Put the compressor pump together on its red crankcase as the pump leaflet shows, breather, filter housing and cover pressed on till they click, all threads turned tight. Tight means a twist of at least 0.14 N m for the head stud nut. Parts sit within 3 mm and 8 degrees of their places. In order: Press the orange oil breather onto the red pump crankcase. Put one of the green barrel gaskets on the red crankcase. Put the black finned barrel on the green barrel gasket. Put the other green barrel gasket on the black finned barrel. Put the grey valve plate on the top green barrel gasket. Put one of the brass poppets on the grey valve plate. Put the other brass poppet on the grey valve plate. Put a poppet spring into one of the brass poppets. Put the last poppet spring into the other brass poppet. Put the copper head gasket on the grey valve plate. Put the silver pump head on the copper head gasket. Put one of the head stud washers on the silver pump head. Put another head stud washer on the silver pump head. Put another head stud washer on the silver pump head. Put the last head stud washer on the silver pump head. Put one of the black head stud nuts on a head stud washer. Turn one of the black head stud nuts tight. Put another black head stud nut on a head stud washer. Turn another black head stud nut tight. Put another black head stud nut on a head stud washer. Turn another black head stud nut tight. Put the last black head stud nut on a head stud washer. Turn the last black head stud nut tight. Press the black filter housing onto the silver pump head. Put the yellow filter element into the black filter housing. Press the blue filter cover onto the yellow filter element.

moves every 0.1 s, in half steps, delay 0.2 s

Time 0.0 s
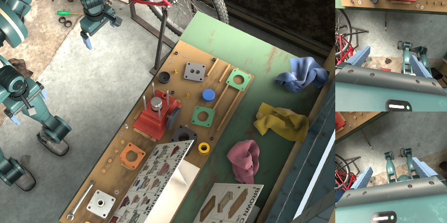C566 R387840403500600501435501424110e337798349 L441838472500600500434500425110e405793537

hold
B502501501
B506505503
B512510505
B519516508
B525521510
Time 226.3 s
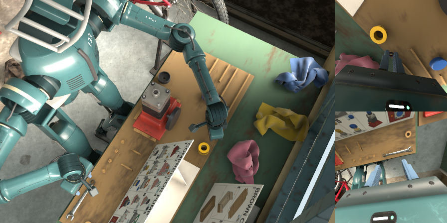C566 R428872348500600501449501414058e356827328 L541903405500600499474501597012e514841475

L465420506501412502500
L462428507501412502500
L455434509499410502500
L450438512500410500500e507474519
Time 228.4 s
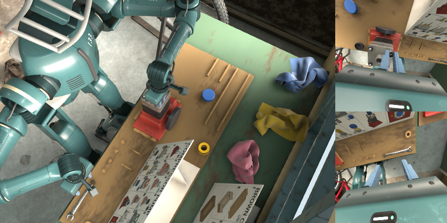C566 R428872348500600501449501414058e356828328 L493862419500600499446499416012e518822489

L497520503
L500512500
hold
hold
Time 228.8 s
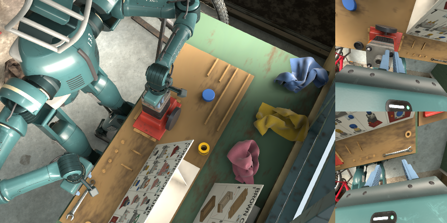C566 R428872348500600501449501414058e356828328 L492867420499600501446500416012e518825489

L500500500
L500502500
L500506500498500499500
L500512500
L500510500498504499500
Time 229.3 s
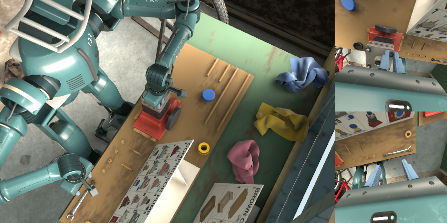C566 R428872348500600501449501414058e356828328 L492868420499600500446500416012e518825489

L501506498500516500500
L501506498500554500500
L501506498500592500500
L501506498500614500500
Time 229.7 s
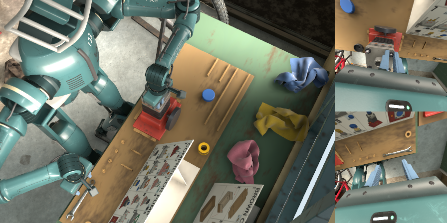C566 R428872348500600501449501414058e356828328 L492868420500600500433500426012e518826489

L500506500500618500500e500504500
L500506500500620500500
L500506500500620500500
L500506500500620500500
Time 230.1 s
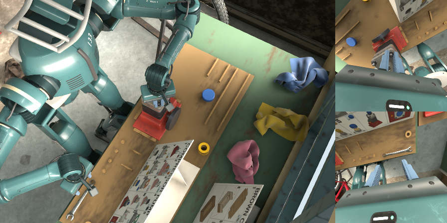C566 R428872348500600501449501414058e356827328 L492868420500600500400500498012e518826489

L500506500500620500500
L500506500500620500500
L500506500500620500500e501504498
L500506500500620500500
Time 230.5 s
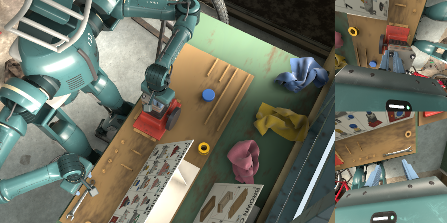C566 R428872348500600501449501414058e356827328 L492868420500600500433500574012e518828489

L500506500500618500500
L500506500500620500500
L500506500500620500500
L500506500500620500500e500502500
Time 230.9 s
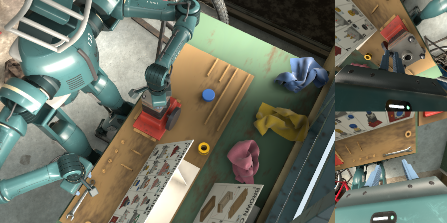C566 R428872348500600501449501414058e356827328 L492868420500600500510500599012e518829489

L500506500500620500500
L500506500500620500500e500496500
L500506500500620500500e499482502
L500506500500620500500
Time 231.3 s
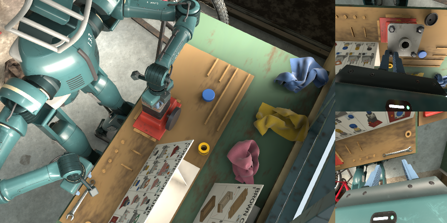C566 R428872348500600501449501414058e356828328 L492868420500600500581500558012e518829489

L500506500500612500510
L500506500502570501509
L501504498500516500500e500498500
L500500500500452500500
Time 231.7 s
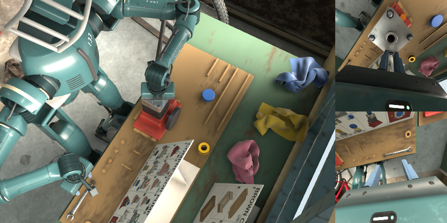C566 R428872348500600501449501414058e356827328 L492869420500600500600500490022e518828489

L500498500500406500500
L500500500500382500500e501490504
L500500500500378500500
L500500500500378500500
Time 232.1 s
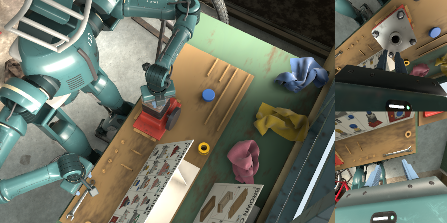C566 R428872348500600501449501414058e356827328 L492869420500600500590500543021e518827489

L500500500500378500500
L501500498500380500500e499490498
L500500500500380500500
L500498500500378500500
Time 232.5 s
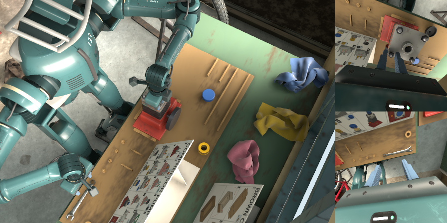C566 R428872348500600501449501414058e356827328 L492869420500600500526500597021e518825489

L500500500500380500500
L500500500500380500500e499488502
L500500500500378500500
L500500500502378501500
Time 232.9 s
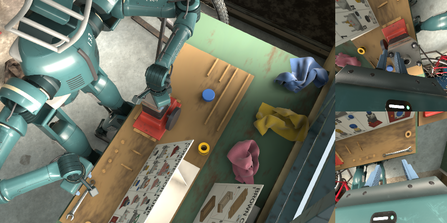C566 R428872348500600501449501414058e356827328 L492869420500600499443500582021e518824490

L500500500502378501500
L500500500500378500500e499488502
L500500500500378500500
L500500500500380500500
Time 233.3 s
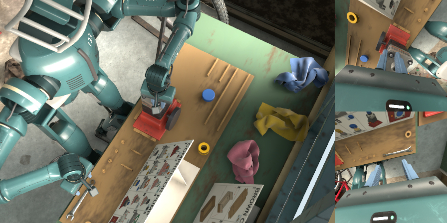C566 R428872348500600501449501414058e356827328 L492869420500600500400500509021e518822490

L500500500500378500500e498488499
L500500500500380500500
L500500500500378500500
L500500500500378500500
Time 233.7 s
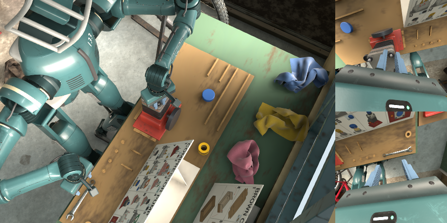C566 R428872348500600501449501414058e356828328 L492869420500600500428500430021e518819490

L502500501500378500500e499486504
L500500500500378500500
L500500500500388500479
L500500500500430500500
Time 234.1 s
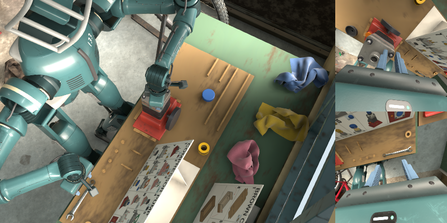C566 R428872348500600501449501414058e356827328 L492869420500600500507500400021e518817490

L500500500500478500500
hold
hold
hold
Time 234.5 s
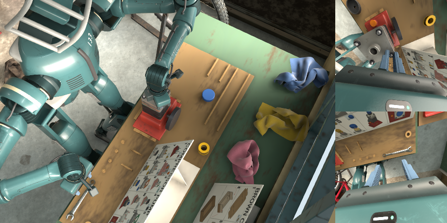C566 R428872348500600501449501414058e356827328 L492869420500600500536500407012e517817490

hold
L501500498500548500500
L501500498500596500500e501506498
L501500498500620500500
L500500500500622500500
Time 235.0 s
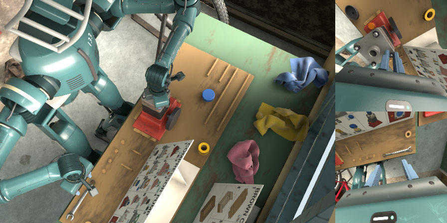C566 R428872348500600501449501414058e356827328 L492869420500600500504500400012e518818490

L500500500500622500500e501508498
L500500500500622500500
L500500500499622502500
L500500500499622502500
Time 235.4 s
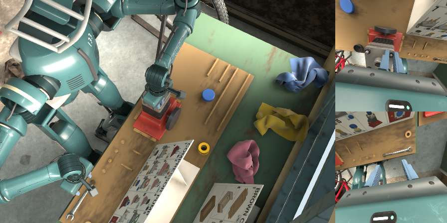C566 R428872348500600501449501414058e356827328 L492869420500600500426500433012e518819490

L500500500500620500500e501506502
L500500500500620500500
L500500500500622500500
L502500501500622500500
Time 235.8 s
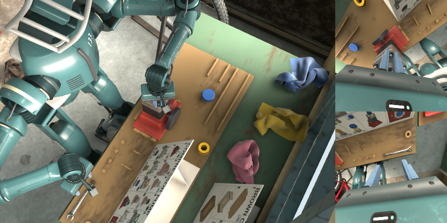C566 R428872348500600501449501414058e356828328 L492869420500600500401500513012e518822490

L502500501500622500500
L502500501500622500500e500502500
L502500501500622500500
L502500501500622500500
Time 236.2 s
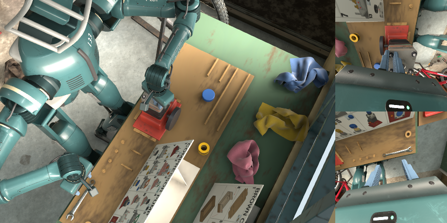C566 R428872348500600501449501414058e356828328 L491869420500600500445500584012e518824489

L502500501500620500500
L502500499500620500500
L502500499500622500500e501504502
L502498499499622502500
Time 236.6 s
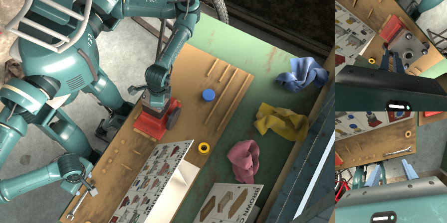C566 R428872348500600501449501414058e356828328 L491869420500600500528500596012e518826489

L502498499499622502500
L502498499498620499500
L501498498498620499500
L501498498498612499510e500502500
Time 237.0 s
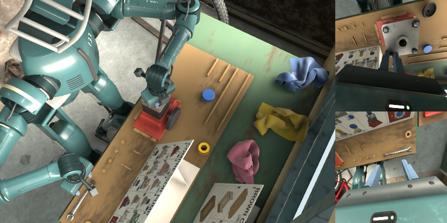C566 R428872348500600501449501414058e356827328 L492869420500600500592500540012e518827489

L501498498500570500509
L500500500500516500500
L500502500500452500500
L500500500500404500500e501492504
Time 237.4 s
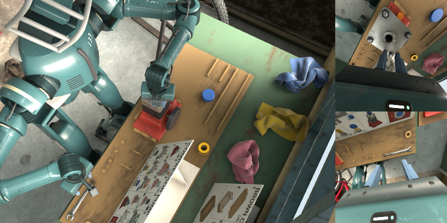C566 R428872348500600501449501414058e356827328 L492869420500600500600500491021e518827489

L500500500500384500500
L500500500500380500500
L500500500500378500500
L500500500500378500500e501490504
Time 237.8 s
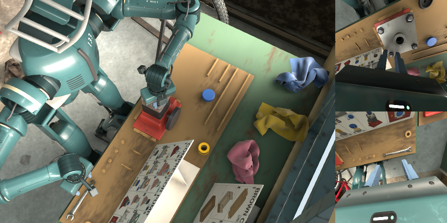C566 R428872348500600501449501414058e356828328 L492869420500600500579500561021e518826489

L500500500500378500500
L500500500500380500500
L500500500500380500500
L500500500500378500500e499490502
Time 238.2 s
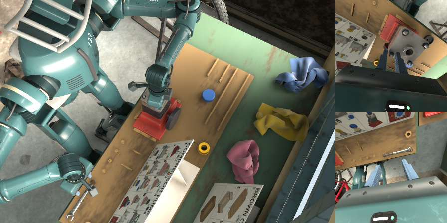C566 R428872348500600501449501414058e356827328 L492869420500600500504500600021e518825489

L500500500500378500500
L500500500500380500500
L500500500500378500500e499488502
L500500500502380501500
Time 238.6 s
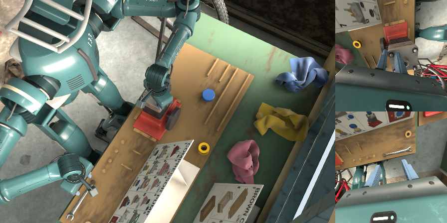C566 R428872348500600501449501414058e356828328 L492869420500600499426500568021e518823490

L500498500500378500500
L500500500500378500500
L500500500500380500500e499488502
L500500500500380500500
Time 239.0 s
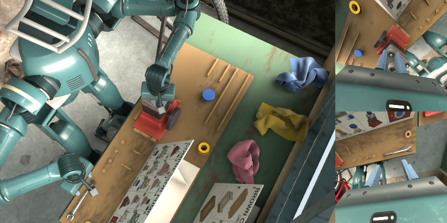C566 R428872348500600501449501414058e356828328 L492869420500600500401500487021e518822490

L500500500500380500500
L500500500500380500500
L500500500500378500500e498488499
L500500500500378500500
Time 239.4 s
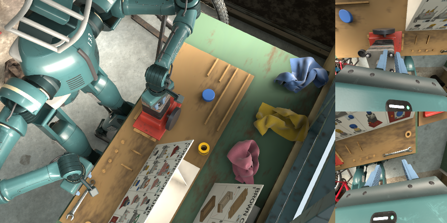C566 R428872348500600501449501414058e356827328 L492869420500600500445500417021e518820490

L500500500500380500500
L500500500500388500479e499486504
L500500500500430500500
L500498500500476500500
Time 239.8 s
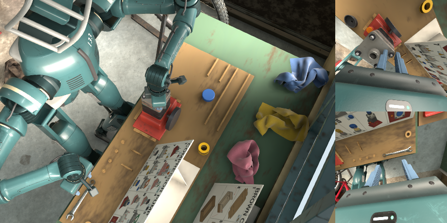C566 R428872348500600501449501414058e356828328 L492869420500600500526500403015e517817490

L501498498500500500500
hold
L501498498498502499500
hold
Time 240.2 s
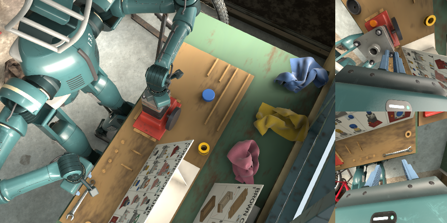C566 R428872348500600501449501414058e356828328 L492869420500600500536501407012e517816490

hold
L501498498500548500500
L501498498500596500500
L500498500500620500500
L500498500500622500500e501508498
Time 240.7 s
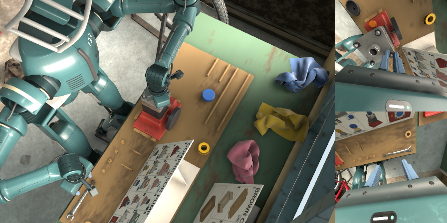C566 R428872348500600501449501414058e356828328 L492869420500600500515500401012e518818490

L500498500500622500500
L500498500500622500500
L500498500500622500500
L500498500500622500500e501508498
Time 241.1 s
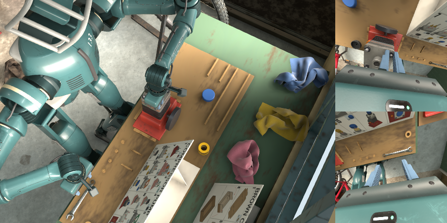C566 R428872348500600501449501414058e356828328 L492869420500600500434500425012e518820490

L500498500500622500500
L500498500500622500500
L500498500500622500500e501504502
L502498501500622500500
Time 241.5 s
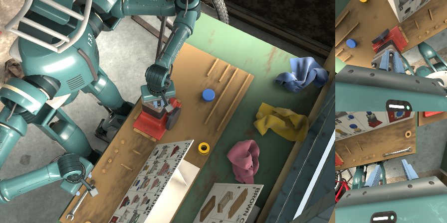C566 R428872348500600501449501414058e356827328 L492869420500600500400500501012e518823490

L502498501500620500500
L502498501500620500500
L502498501500622500500
L502498501500622500500e500502500
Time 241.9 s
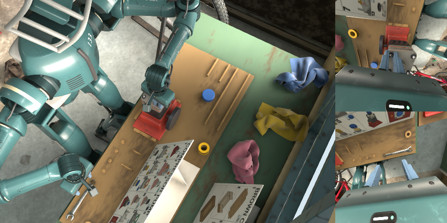C566 R428872348500600501449501414058e356827328 L491869420500600500437500577012e518824490

L502498501500622500500
L502498499500622500500
L502498499500620500500
L502498499500620500500e501502502
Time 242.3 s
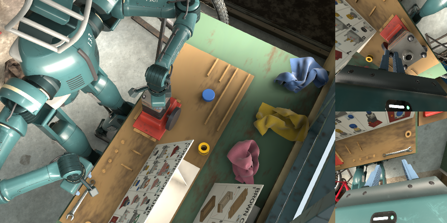C566 R428872348500600501449501414058e356828328 L491869420500600500518500598012e518826489

L502498499498622499500
L502498499498622499500
L501498498500622500500
L501498498500614500510
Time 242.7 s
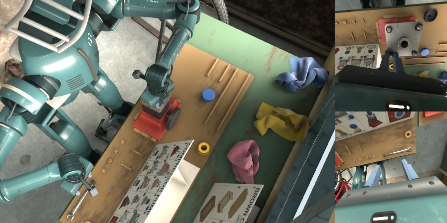C566 R428872348500600501449501414058e356827328 L492869420500600500587500550012e518827489

L501498498500570500509
L500500500500514500500
L500502500500452500500e501492504
L500502500500406500500
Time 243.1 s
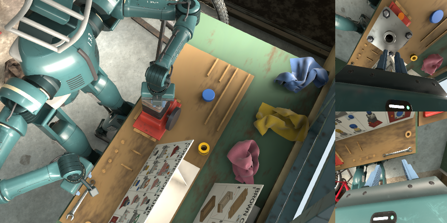C566 R428872348500600501449501414058e356827328 L492869420500600500599500490021e518828489

L500500500500382500500
L500500500500378500500
L500500500500378500500e501492504
L500500500500378500500
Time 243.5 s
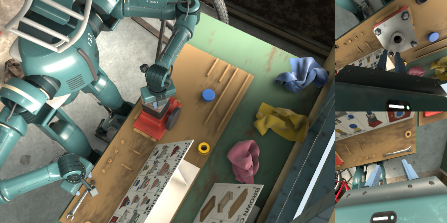C566 R428872348500600501449501414058e356827328 L492869420500600500585500553021e518827489

L500500500500378500500
L500500500500380500500
L500500500500378500500e499486502
L500498500500378500500
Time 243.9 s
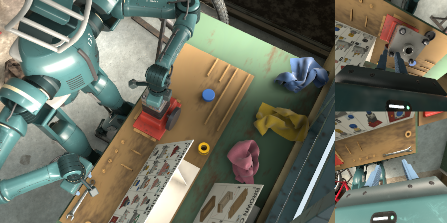C566 R428872348500600501449501414058e356828328 L492869420500600500515500599021e518826489

L500498500500378500500
L500500500502380501500
L500500500502378501500
L500500500500378500500e499488502
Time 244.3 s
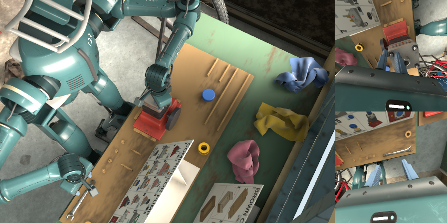C566 R428872348500600501449501414058e356828328 L492869420500600500434500575021e518823490

L500500500500378500500
L500500500500380500500
L500500500500380500500
L500500500500378500500e499484504
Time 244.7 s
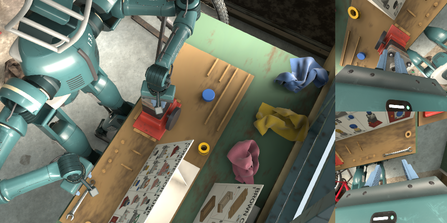C566 R428872348500600501449501414058e356827328 L492869420500600500400500499021e518822490

L500500500500378500500
L500500500500378500500
L500500500500380500500
L500500500500378500500
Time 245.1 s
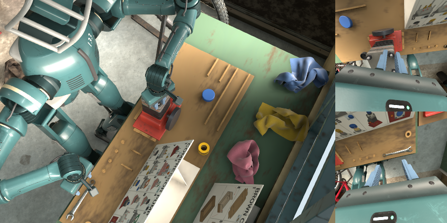C566 R428872348500600501449501414058e356828328 L492869420500600500436500423021e518819490

L500500500500378500500e499484504
L500500500500386500479
L500500500500430500500
L499500502500478500500
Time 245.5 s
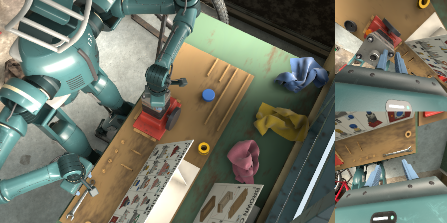C566 R428872348500600501449501414058e356827328 L492869420500600500517500402021e517817490

hold
L501500498500504500500
hold
hold
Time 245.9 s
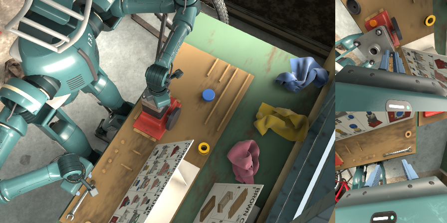C566 R428872348500600501449501414058e356828328 L492869420500600500536500407012e517816490

hold
hold
L501500498500546500500
L501500498500594500500
L501500498500616500500
